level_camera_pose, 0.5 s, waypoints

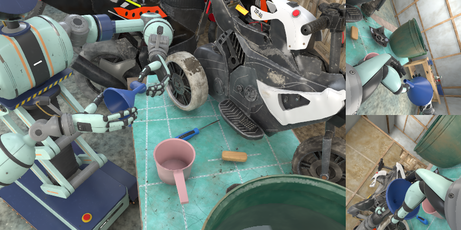R -156 583 680, 58 0 82, 82 0 -58, 96, tips 15 -15 122, 20 109 123, 4 108 124, -13 106 122. L -80 590 783, -59 -1 -81, -73 -42 54, 28, tips 15 -26 124, 21 -68 125, 4 -68 125, -12 -69 122. Camera 931, 1 68 73, 100 -1 0
R461646420558500582582500442096t500500500i500500500m500500500r500500500 L480647446441499419427458554028t500500500i500500500m500500500r500500500

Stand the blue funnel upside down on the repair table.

R461646420558500582582500442093t500510503i499494502m500498500r500499500 L474647438440499420428457554022t500496500i500503500m500502500
